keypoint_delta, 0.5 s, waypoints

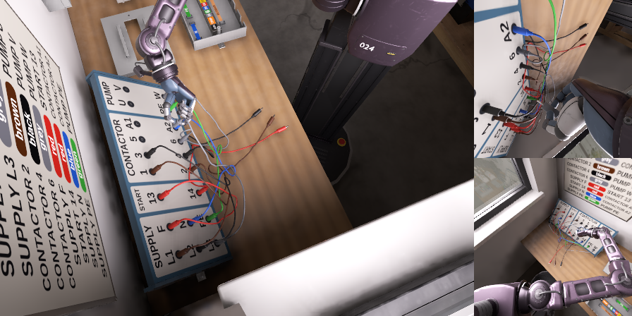R -118 736 350, -6 25 -97, 79 60 10, 2, tips 16 28 90, 15 48 92, 5 38 53, -8 36 46, -19 35 43. Base. Camera 958, 4 94 34, 100 -4 0

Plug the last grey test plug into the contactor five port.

R424540489508505501499502502t503524483i506478481m500500500r500500500l500500500 B500500500
